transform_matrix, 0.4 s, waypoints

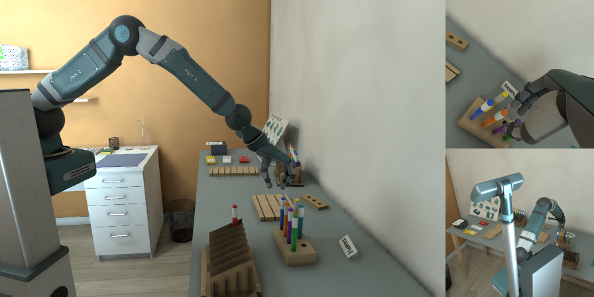R 262 -634 215, 0 0 -100, 28 -96 0, 22, tips 15 28 124, 24 65 126, 7 65 126. Base. Camera -522 -709 534, 92 28 -26, 29 -96 -2
matrix: 0.959 0.285 -0.002 0.262 0.285 -0.959 0.000 -0.634 -0.002 0.000 -1.000 0.215; gripper: 0.022; thumb: 0.015 0.028 0.124; index: 0.024 0.065 0.126; middle: 0.007 0.065 0.126
base: 0.000 0.000 0.000

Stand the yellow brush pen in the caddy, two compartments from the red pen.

matrix: 0.952 0.306 -0.001 0.299 0.306 -0.952 0.000 -0.693 -0.001 -0.001 -1.000 0.189; thumb: 0.015 0.029 0.124
base: 0.000 0.000 -0.001
